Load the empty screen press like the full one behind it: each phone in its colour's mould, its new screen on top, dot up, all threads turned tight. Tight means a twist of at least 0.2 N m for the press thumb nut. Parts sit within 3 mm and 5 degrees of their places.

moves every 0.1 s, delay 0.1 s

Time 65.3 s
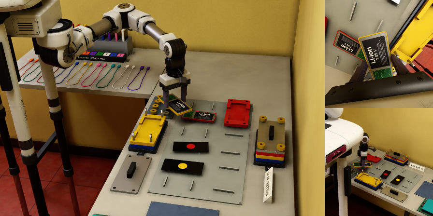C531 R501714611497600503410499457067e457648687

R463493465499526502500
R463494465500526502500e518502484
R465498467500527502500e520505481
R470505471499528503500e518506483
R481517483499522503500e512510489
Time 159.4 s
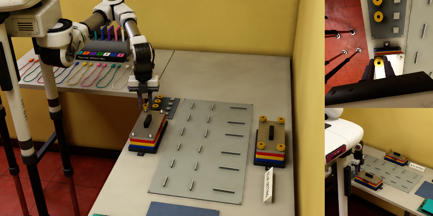C531 R477718612500600501600500492025e444642695

R500502499499525500500
R500502499500547501500
R500502499500559500500
R500502499500562500500
R500502499499562500500
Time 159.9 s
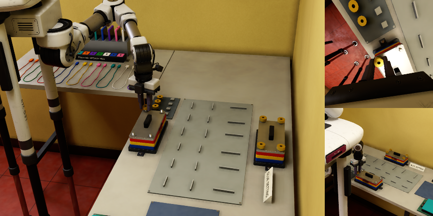C531 R477718612500600501574500433024e444643695

R500502499499562501500e500507501
R500502499500562500500
R500502499500562500500
R500502499500562500500
R500502499500562500500
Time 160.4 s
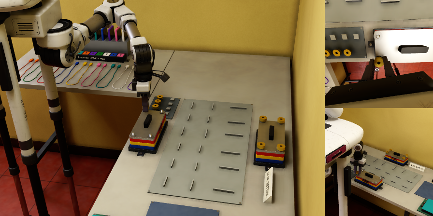C531 R477718612500600501475501403024e444644695

R500502499500562501500e501505501
R500502499500562501500
R500502499500562500500
R500502499500563500500
R500502499500563500500
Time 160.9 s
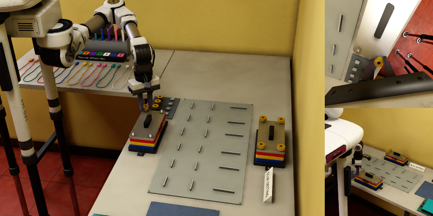C531 R477718612500600501402500478024e444646695

R500502499500562500500
R500502499500562500500e500505501
R500502499500562501500
R500502499500562501500
R500502499500562500500
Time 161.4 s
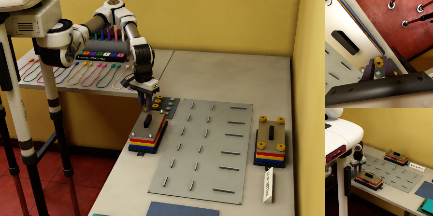C531 R477718612500600501436500577024e444647696

R500502499500562500500
R500502499500562500500
R500502499500562500500e500505501
R500502499500562500500
R500502499500562500500
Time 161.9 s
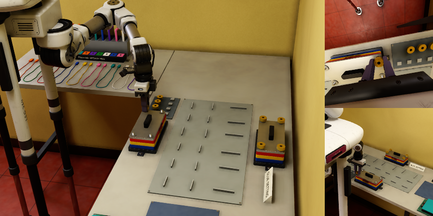C531 R477718612501600500540499592024e444648696

R500502499500559500500
R500502499500538500500
R500501499500516500500
hold
hold
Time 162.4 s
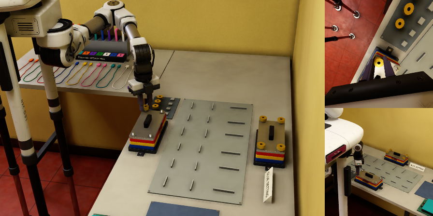C531 R477718612500600500588500547024e444648696

R500502499500500500510
R500502499500500500508
hold
hold
R500500500500496500500
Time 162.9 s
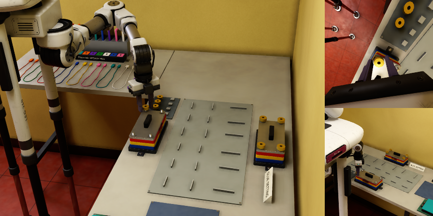C531 R477719612500600500588500547032e444648696

R500499501500477500500
R501500501500455500500e500501500
R501500501500443500500
R500500500500441500500
R500500500500441500500
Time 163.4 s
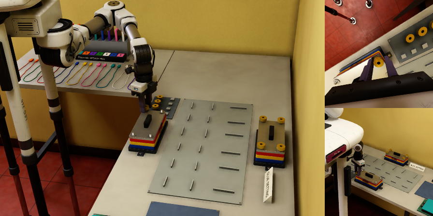C531 R477718612501600500533499594032e444648696

R500500500500441500500
R500500500500441500500e501501499
R500500500500441500500
R500500500499441500500
R500500500500441500500
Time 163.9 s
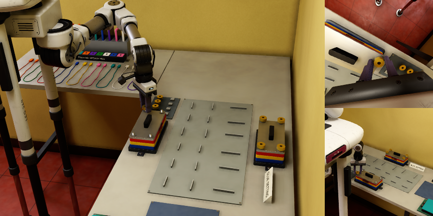C531 R477718612500600501434500575032e444647696

R500500500500441500500
R500500500500441500500e500500500
R500500500500441500500
R500500500500441500500
R500500500500441500500
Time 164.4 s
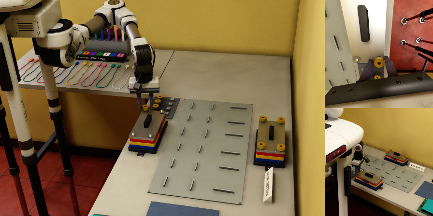C531 R477718612500600501402500480032e445646695

R500500500500441500500e499500501
R500500500500441499500
R500500500500441499500
R500500500500441500500
R500500500500441500500e501500499
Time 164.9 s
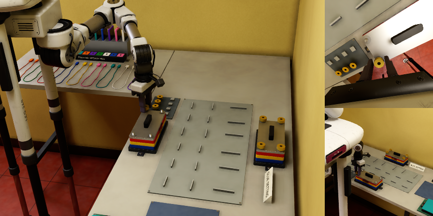C531 R477718612500600500470500405032e444645695

R500500500500441500500
R500501500500441500500
R500500500500441500500
R500500500500441500500
R500500500500441500500
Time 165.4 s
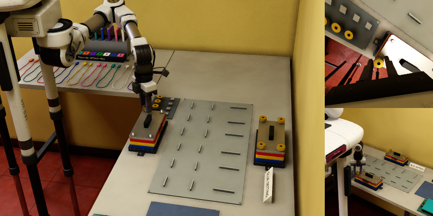C531 R477718612500600500568500427032e444644695

R500500500500444500468e500500500
R500500500500464500500
R500500500500486500500
hold
hold
